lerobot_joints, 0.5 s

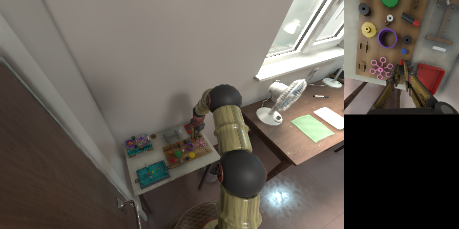R joints 9 39 30 78 0 33 51, 650 -101 32, -1 0 -100, 87 49 -1, 13. Torso joints 266. Camera 58 177 976, 66 -12 -74, -17 -99 0
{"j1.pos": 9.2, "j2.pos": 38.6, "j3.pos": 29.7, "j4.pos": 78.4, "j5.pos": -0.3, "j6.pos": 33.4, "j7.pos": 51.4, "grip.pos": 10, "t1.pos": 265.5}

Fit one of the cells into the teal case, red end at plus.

{"j1.pos": 5.8, "j2.pos": 26.1, "j3.pos": 32.5, "j4.pos": 90.2, "j5.pos": -0.4, "j6.pos": 31.1, "j7.pos": 42.3, "grip.pos": 0, "t1.pos": 265.5}
